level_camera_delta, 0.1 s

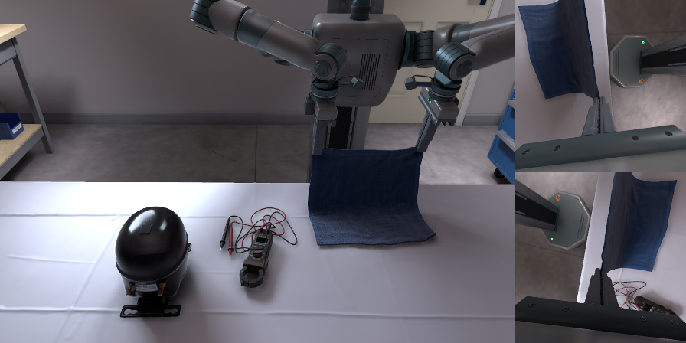R 163 553 926, 0 99 12, 4 12 -99, 3. L 459 553 940, -1 99 16, -4 -16 99, 3. Camera 733, 0 56 83, 100 0 0

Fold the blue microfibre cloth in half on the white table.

R500522452507500501499 L500523452509500500497
